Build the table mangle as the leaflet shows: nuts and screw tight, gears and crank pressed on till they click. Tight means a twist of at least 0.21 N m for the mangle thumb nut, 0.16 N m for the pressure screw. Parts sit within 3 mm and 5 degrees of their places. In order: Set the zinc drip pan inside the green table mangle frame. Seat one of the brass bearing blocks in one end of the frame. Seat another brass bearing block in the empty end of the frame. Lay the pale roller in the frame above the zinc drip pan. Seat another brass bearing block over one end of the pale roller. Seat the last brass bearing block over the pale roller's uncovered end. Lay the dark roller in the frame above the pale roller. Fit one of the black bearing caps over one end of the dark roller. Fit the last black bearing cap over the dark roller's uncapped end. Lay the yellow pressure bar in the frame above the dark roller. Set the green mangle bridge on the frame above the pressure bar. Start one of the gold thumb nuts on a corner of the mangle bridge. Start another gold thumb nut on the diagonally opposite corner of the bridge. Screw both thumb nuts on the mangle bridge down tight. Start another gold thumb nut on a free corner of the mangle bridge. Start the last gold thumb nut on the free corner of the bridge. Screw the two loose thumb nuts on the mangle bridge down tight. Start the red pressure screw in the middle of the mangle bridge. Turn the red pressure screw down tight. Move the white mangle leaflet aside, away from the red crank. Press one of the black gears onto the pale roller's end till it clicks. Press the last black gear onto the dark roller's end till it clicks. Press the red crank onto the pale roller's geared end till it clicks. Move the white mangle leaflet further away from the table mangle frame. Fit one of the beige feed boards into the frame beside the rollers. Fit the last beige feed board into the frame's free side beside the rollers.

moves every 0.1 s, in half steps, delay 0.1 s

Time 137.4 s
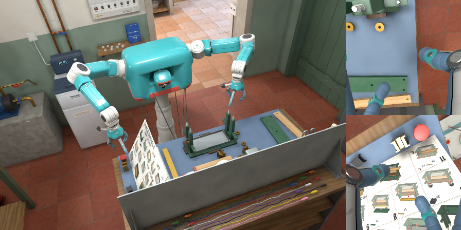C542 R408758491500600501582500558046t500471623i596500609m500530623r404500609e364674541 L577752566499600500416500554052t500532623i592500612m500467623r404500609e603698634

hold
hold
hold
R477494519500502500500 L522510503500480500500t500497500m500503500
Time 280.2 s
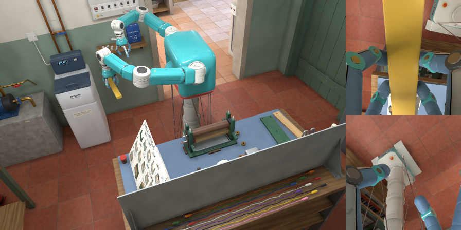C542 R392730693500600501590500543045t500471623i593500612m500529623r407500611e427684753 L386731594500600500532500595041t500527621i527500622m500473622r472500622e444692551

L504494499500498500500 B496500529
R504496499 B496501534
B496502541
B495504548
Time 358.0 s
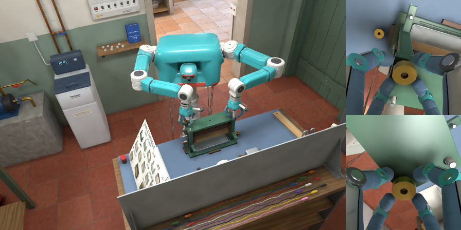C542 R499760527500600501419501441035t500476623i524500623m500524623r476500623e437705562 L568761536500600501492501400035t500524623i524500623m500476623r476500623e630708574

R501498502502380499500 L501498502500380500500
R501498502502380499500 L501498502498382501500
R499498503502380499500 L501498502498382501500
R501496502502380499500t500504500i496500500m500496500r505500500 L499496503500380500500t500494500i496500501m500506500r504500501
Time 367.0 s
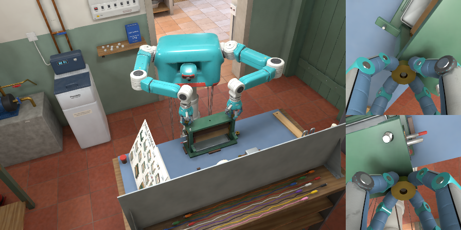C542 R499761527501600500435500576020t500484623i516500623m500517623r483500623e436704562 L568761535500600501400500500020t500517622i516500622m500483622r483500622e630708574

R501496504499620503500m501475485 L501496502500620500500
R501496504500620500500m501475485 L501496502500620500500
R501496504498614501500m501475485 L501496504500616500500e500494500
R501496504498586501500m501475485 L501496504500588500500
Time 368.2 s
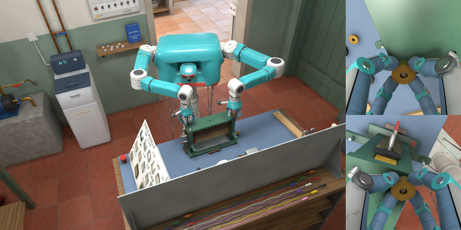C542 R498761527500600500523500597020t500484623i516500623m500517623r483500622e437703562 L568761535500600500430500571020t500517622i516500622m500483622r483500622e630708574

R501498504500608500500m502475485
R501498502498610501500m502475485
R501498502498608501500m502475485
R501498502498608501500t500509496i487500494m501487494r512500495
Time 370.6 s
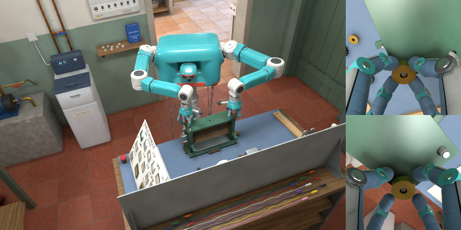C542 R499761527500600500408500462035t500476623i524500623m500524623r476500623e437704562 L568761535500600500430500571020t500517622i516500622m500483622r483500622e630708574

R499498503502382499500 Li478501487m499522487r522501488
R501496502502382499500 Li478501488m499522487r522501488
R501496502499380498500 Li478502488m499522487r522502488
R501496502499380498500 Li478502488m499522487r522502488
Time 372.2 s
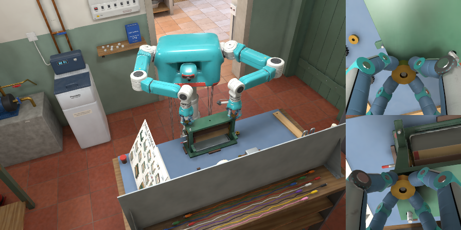C542 R499761527500600500579500438020t500482622i517500621m500516621r483500621e437705562 L568761535500600500430500571020t500517622i517500623m500483622r483500622e630708574

R499496504498550501500 Li478502487m499522487r522502488
R499496504498594501500 Li478502487m499522487r522502488
R499496503498614501500 Li478502487m499522487r522502488
R499496503500618500500 Li478502487m499522487r522502488
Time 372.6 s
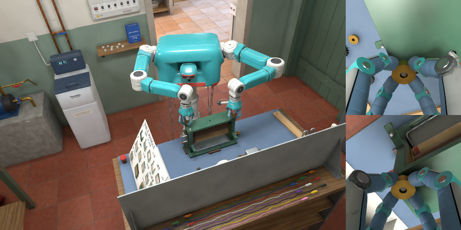C542 R499761527500600500543500410020t500483622i517500621m500517621r483500621e436705562 L568761535500600500430500571020t500517622i517500623m500484622r483500622e630708574

R499496504500620500500 Li478502487m499522487r522502488
R499496504498620501500 Li478502487m499522487r522502488
R499496504499620503500 Li478502487r522502487
R501496504498620501500 Li478502487r522502487
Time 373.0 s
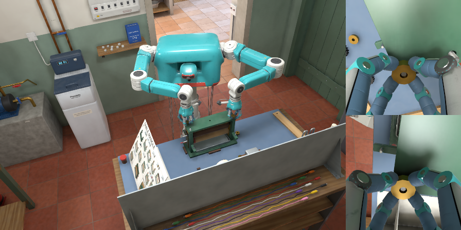C542 R499761527500600500457500410020t500483622i517500621m500517621r483500621e437705562 L568761535500600500430500571020t500517622i517500623m500484622r483500623e630708574

R501496504498620501500 Li478502487r522502487
R501496504498618501500 Li478502487r522502487
R501496504499618503500 Li478502487m499522486r522502487
R501496504498620501500 Li478502487m499522486r522502487
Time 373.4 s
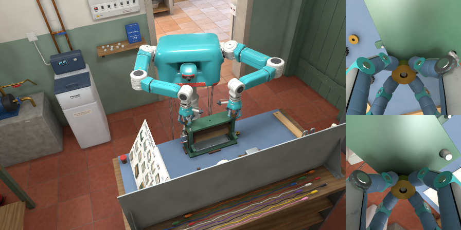C542 R498761527500600500403500476020t500483622i517500621m500517621r483500621e437704562 L568761535500600500430500571020t500517622i517500623m500484622r483500622e630708574

R501496504498620501500 Li478502487r522502487
R501496504498620501500 Li478502487m499522487r522502488
R501496502498620501500 Li478502487m499522487r522502488
R501496502498620501500 Li478502487m499522487r522503488
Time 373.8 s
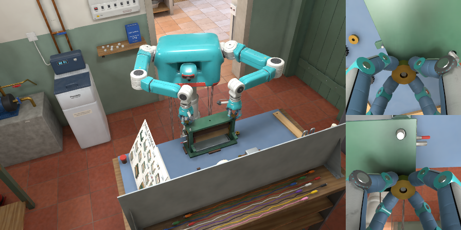C542 R499761527500600500420500560020t500483622i517500621m500517621r483500621e437703562 L568761535500600500430500571020t500517622i517500623m500484622r483500622e630708574

R501496502498620501500e498502501 Li478503487m499522487r522503488
R501496502498620501500 Li478503488m499522487r522503488
R501496502500620500500 Li478503488m499522487r522503488
R501496502501620502500 Li478503487m499522487r522503488
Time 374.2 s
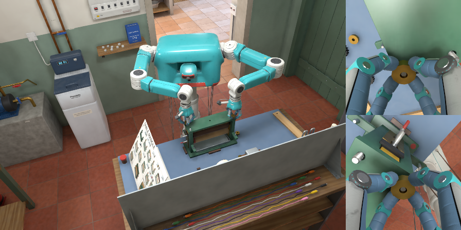C542 R499761527500600500496500600020t500483622i517500621m500516621r483500621e436703562 L568761535500600500430500571020t500517622i517500623m500484622r483500622e630708574

R501496502499620503500 Li478503487m499522487r522503488
R499496503498620501500 Li478503487m499522487r522503487
R499496503498620501500 Li478503487m499522487r522503487
R501496502500500500500t500510495i486500493m500486493r514500493 Li478503487m499522487r522503488
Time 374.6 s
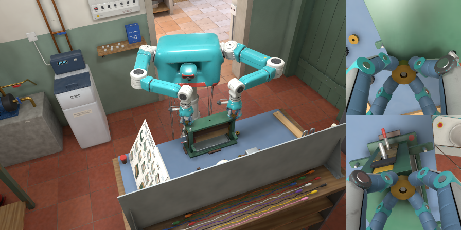C542 R499761527501600500574500567020t500483622i517500621m500517621r483500621e437702562 L568761535500600500430500571020t500517622i517500623m500484622r483500622e630708574

Rt500504498i495500498m500495498r505500498 Li478503487m499522487r522503487
Rt500499500i501500500m500501500r499500500 Li478503487m499522487r522503488
Rt500498500i502500500m500502500r498500500 Li478503487m499522487r522503487
Rt500497500i502500500m500502500r498500500 Li478503487m499522487r522503488
Rt500498500i503500501m500503501r497500501 Li478503487m499522487r522503488
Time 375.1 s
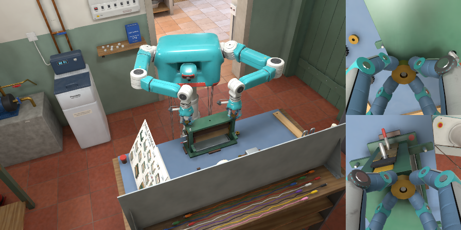C542 R499761527501600500567500575025t500481622i519500622m500519622r481500621e437702562 L568761535500600500430500571020t500517622i517500623m500484622r483500622e630708574

R499498503t500505499i493500498m500493498r506500498 Li478503487m499522487r522503488
Rt500511496i485500494m500485494r515500494 Li478503487m499522487r522503487
Rt500516492i478500488m500478488r522500488 Li478503487m499522487r522503487
Rt500514493i480500489r520500489 Li478503487m499522487r522503487
Li478503487m499522487r522503488
Ri481500490r519500490 Li478503487m499522487r522503488
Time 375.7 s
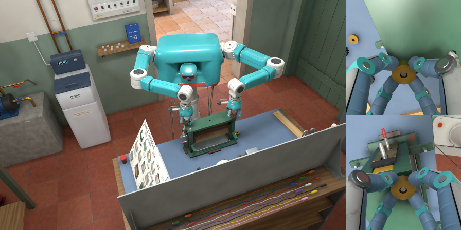C542 R499761527501600500567500575020t500483621i517500621m500517621r483500621e437702562 L568761535500600500430500571020t500517622i517500623m500484622r483500622e630708574

Li478503487m499522487r522503488
Li478503487m499522487r522503487
Li478503487m499522487r522503487
R499496503500510500500 L501496502500510500500i478503487m499522487r522503488
R499496503500528500500 L501496504498528501500i478503487m499522487r522503488
R499496503501538502500 L501496504498538501500i478503487m499522487r522503487
R499496503499542503500 L501496504500542500500i478503487m499522487r522503488
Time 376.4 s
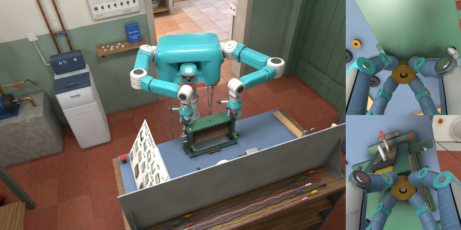C542 R499761527501600500576500565020t500483621i517500621m500517621r483500621e436702562 L568761535500600500440500580020t500517622i517500623m500484622r483500622e630708574

R499496503498532501500 L501496504500532500500i478503487m499522487r522503488
R499496503500516500500 L501496504500516500500i478504487m499522487r522504488
Li478504487m499522487r522504488
R499498503500504500500 Li478504487m499522487r522504488
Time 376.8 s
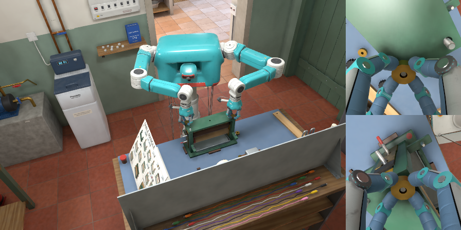C542 R499761527500600500585500552020t500483622i517500621m500517621r482500621e437702562 L568761535500600500455500589020t500517622i517500623m500484622r483500622e630708575

Li478504487m499522487r522504488
Li478504487m499522487r522504488
L501496504500510500500i478504487m499522487r522504488
L501496504500522500500i478504487m499522487r522504488
L501496504500530500500i478504487m499522487r522504488
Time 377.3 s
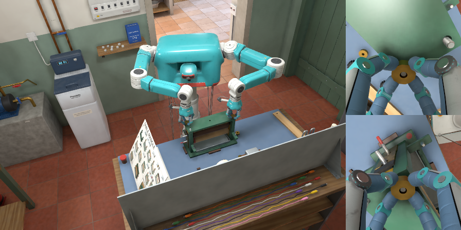C542 R499761527500600500585500552020t500483622i517500621m500517621r482500621e437702562 L568761535499600500457500590020t500517622i517500623m500484622r483500622e630708575

L501496504499534498500i478504487m499522487r522504488
L501496504499526498500i478504487m499522487r522504488
Li478504487m499522487r522504488
Li478504487m499522487r522504488
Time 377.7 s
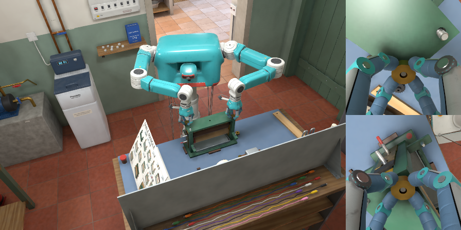C542 R499761527500600500585500552020t500483622i517500621m500517621r482500621e437702562 L568761535500600500477500597020t500517622i517500623m500484622r483500622e630708575

Li478504487m499522487r522504488
Li478504487m499522487r522504488
L501496504500506500500i478504487m499522487r522504487
L501496504500514500500i478504487r522504487
L501496504500518500500t500484492i478504487r522504487
L501496504500518500500i478504487r522504488
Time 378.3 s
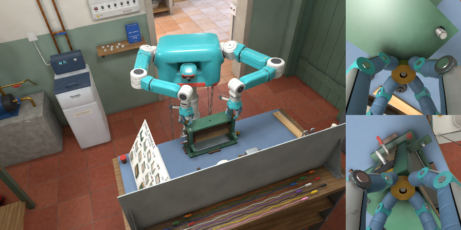C542 R499761527500600500585500552020t500483622i517500621m500517621r482500621e437702562 L568761535500600500481500598020t500517622i517500623m500484622r483500622e630708575

L501496504500514500500i478504487r522504488
Ri482500490m499481490r520500489 Li478504487r522504488
Li478504487r522504488
Li477504487r522504487
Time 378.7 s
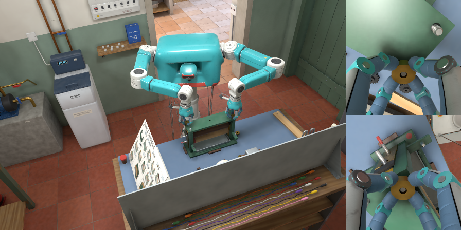C542 R499761527500600500585500552020t500483622i517500621m500517621r482500621e437702562 L568761535499600500488500599020t500517622i517500623m500484622r483500622e630708575

Ri483500491m499481490 Lt500485492i478502488m500521488r521502488
Rt500506497i491500496m499491496r510500496 Lt500493496i489502495m500511495r510502495
Rt500499500i500500501m500500501r500500501 Lt500501500i499500500m500500501r500500501
Rt500498500i502500500m500501500r499500500 Lt500502500i501500500m500499500r498500500
Rt500497500i503500500m500502500r498500500 Lt500503500i502500500m500497500r497500500
L499498503t500503500i503500499m500497499r496500499
Rm500501499r499500499 Lt500503500i503500499m500497499
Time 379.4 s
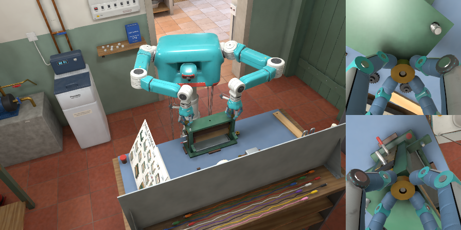C542 R498761527500600500586500551025t500480622i519500622m500519622r480500622e437702562 L568761536500600500489500599025t500520623i520500624m500481623r481500623e630708575

hold
Lt500502500i503500500m500498500r497500500
Lm500498501
Lm500498501
Lt500501500m500498501r499500501
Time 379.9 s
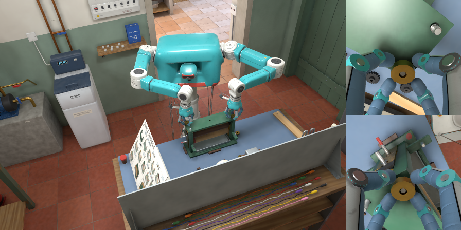C542 R498761527500600500586500550028t500479622i520500622m500520621r479500621e437702562 L568761536500600500490500599032t500523623i523500623m500478622r477500622e630708575

Lr499500501
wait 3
L501500502
hold
hold
R501492502 L499492503
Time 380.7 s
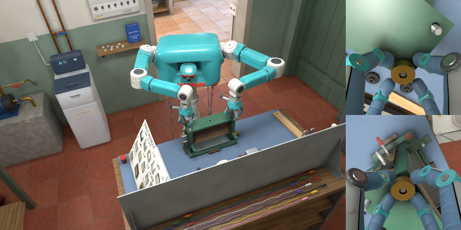C542 R498761527500600500586500551028t500479622i520500622m500520621r479500621e437702562 L568761536500600500490500599034t500524623i524500623m500476623r476500623e630709575

R501472502500498500500t500498501i502500501m500502501r499500501 L503470503
R499452503500492500500t500494501i506500501m500506501r495500501 L513444506500496500500
R499448503500468500500i507500501m500507501r494500501 L548434515500488500500
R501454504500442500500t500495501r495500501 L582440522500478500500
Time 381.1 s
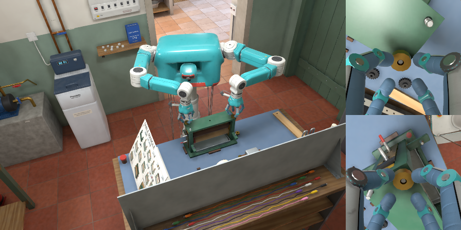C542 R498755527500600500583500555034t500476623i523500623m500523622r477500622e437699563 L570754536499600500487500599034t500524623i524500623m500476623r476500623e631706575

R501460504500430500500m500503501 L603470528500472500500
R501468502500430500500 L605500529500472500500
R500476500500444500500 L584516523502476499500
R501482502500460500500 L558518516500484500500
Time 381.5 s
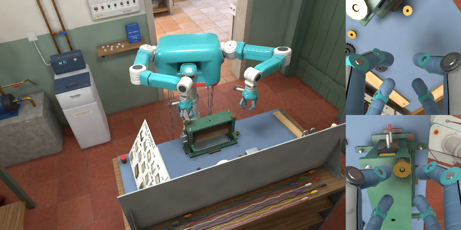C542 R498747527500600500547500588041t500473623i527500623m500527623r473500623e437696563 L592750541499600500468500595034t500524623i524500623m500476623r476500623e643700590

R499490503500478500500r499500500 L530512508499492498500
hold
hold
hold
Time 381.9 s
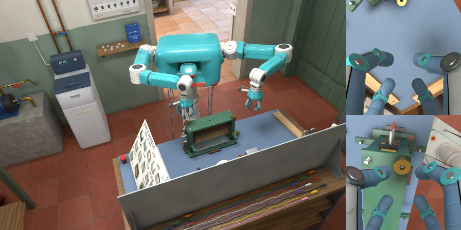C542 R498746527500600500535500594041t500473623i527500623m500527623r472500623e437695563 L597752543500600500463500593034t500524623i524500623m500476623r476500623e647699596

hold
L501498502
B500500502
B500500507
B499500515
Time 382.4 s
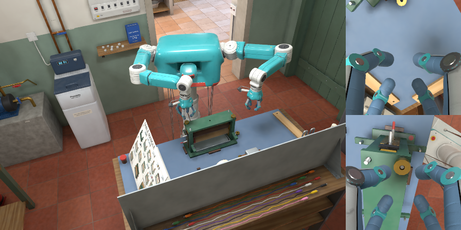C542 R498746527500600500535500594041t500473623i527500623m500527623r472500623e437695563 L597752543500600500463500593034t500524623i524500623m500476623r476500623e647699596

B498500524
R504496505 B498501533
L502496506 B498502540
B498503545
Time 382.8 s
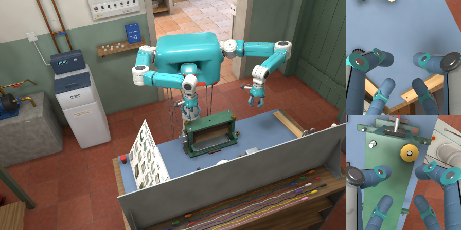C542 R507746528500600499528500596041t500473623i527500623m500527623r472500623e441695559 L604752551500600500456500590034t500524623i524500623m500476623r476500623e649699605

B497504552
B496506559
R501496502 B496508564
L501498502 B495510569
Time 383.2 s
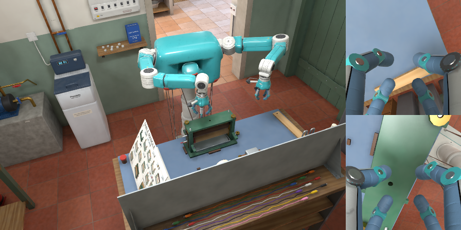C542 R524746529500600500512500599041t500473623i527500623m500527623r472500623e454695551 L616752567500600500443500582034t500524623i524500623m500476623r476500623e652699627

R502498499 B495512573
L501498502 B494514579
R501498502500498500500 B494517581
B494520584
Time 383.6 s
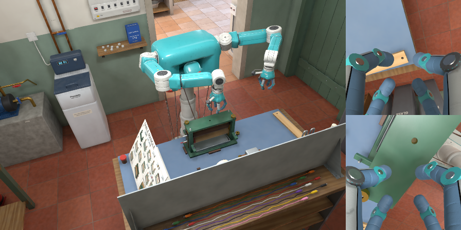C542 R546746536500600500491500600041t500473623i527500623m500527623r472500623e472695542 L628752592500600500427500568034t500524623i524500623m500476623r476500623e651699658

B495522589
B495525589
R501498502 L501498502 B496528588
B497530590
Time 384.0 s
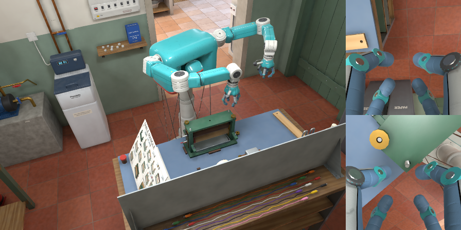C542 R568746548500600500468500595041t500473623i527500623m500527623r472500623e495695538 L635752622500600500413500550034t500524623i524500623m500476623r476500623e642699692

B499533593
B501535589
B502538577
B502541560
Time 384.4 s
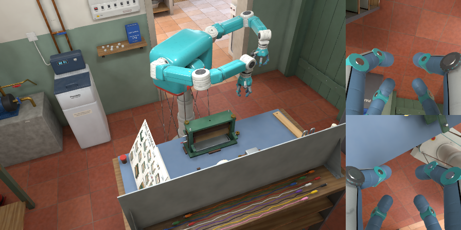C542 R591746569500600500443500582041t500473623i527500623m500527623r472500623e523695539 L635752659500600500403500523034t500524623i524500623m500476623r476500623e622699726

B501543553
L501498497 B500545552
B500546556
B500548553
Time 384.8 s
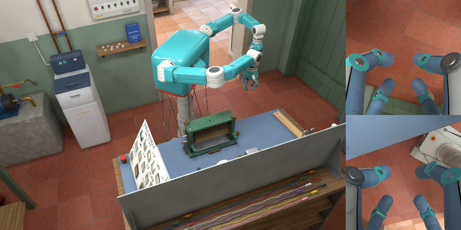C542 R603746583500600500430500571041t500473623i527500623m500527623r472500623e541695542 L631752679500600500400500507034t500524623i524500623m500476623r476500623e606699745

B501550538
R501498496 B501552526
R499498496 L499496496 B501553517
R499498498500502500500 L499498498 B500555510
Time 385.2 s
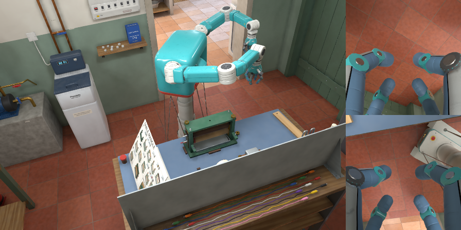C542 R611746596500600500421500561041t500473623i527500623m500527623r472500623e558695548 L626752695500600500400500493034t500524623i524500623m500476623r476500623e590699758

R496496501 B499555507
hold
hold
L500498500
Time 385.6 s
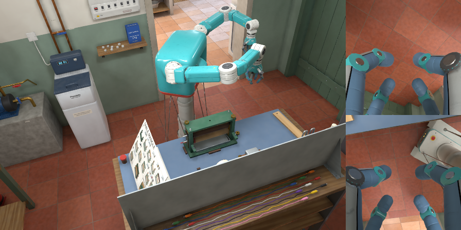C542 R611746597500600500420500560041t500473623i527500623m500527623r472500623e559695549 L625752696500600500400500492034t500524623i524500623m500476623r476500623e588699759

hold
R496496499
hold
hold
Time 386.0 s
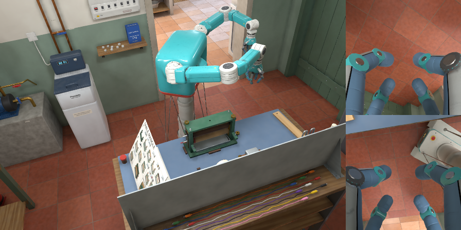C542 R612746597500600500420500560041t500473623i527500623m500527623r472500623e560695549 L625752697500600500400500491034t500524623i524500623m500476623r476500623e588699759

hold
R490500478500496500500 B500500500
R478504450500490500500
R467506425500486500500
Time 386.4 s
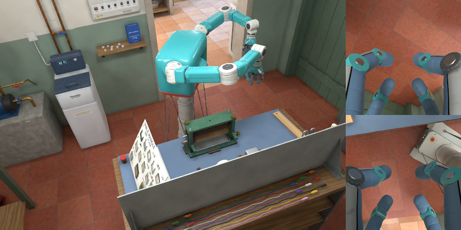C542 R610746594500600500419500559041t500473623i527500623m500527623r472500623e559695547 L626752696500600500400500492034t500524623i524500623m500476623r476500623e588699759

R464510404500484500500 L496498501
R460510397500480500500 L496496501
R459510394500480500500
R460512391501480502500
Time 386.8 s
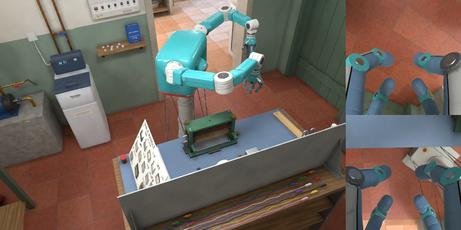C542 R603749574501600500412501547041t500473623i527500623m500527623r472500623e551696530 L625752697500600500400500491034t500524623i524500623m500476623r476500623e588699760

R460512393501480502500
R459510394500480500500
R457510394500480500500
R459516394501480502500
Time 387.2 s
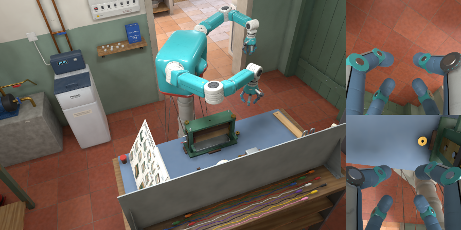C542 R594752550500600500406501533041t500473623i527500623m500527623r472500623e536698513 L625752697500600500400500491034t500524623i524500623m500476623r476500623e588699759

R461522395501480502500
R462532399500480500500 L498498501
R464544402500480500500
R466558408500482500500
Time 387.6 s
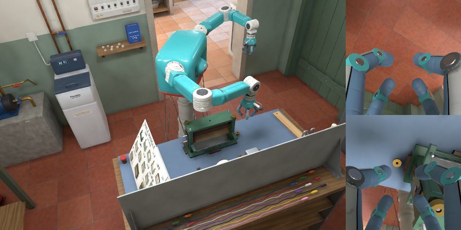C542 R586758528500600500402500519041t500473623i527500623m500527623r472500623e521700503 L625752697500600500400500491034t500524623i524500623m500476623r476500623e588699759

R470568415502484499500
R475578424502484499500
R478586431500486500500
R479588440500488500500e485528495
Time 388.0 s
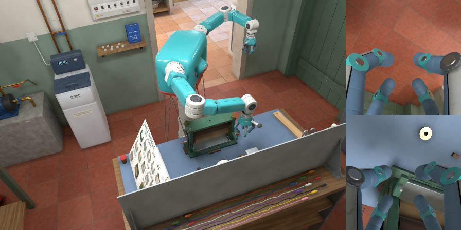C542 R579774510500600501400500507041t500473623i527500623m500527623r472500623e511706499 L625752697500600500400500491034t500524623i524500623m500476623r476500623e587699760

R480582443500488500500e493528498
R484564455499490498500
R489544470499494498500
R493522486
